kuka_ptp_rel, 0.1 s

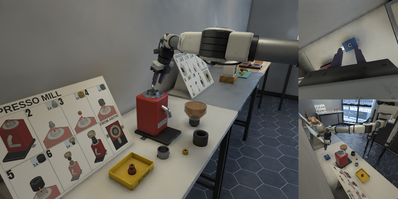R joints -3 94 98 58 95 68 -34, 916 -313 169, 34 -13 -93, -38 -92 -1, 35. Torso joints 645. Camera 524 583 471, 41 -83 -38, -90 -44 -1

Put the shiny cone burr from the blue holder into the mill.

PTP_REL {A1 0.31, A2 -1.65, A3 0.66, A4 -0.81, A5 0.68, A6 -1.66, A7 1.28}
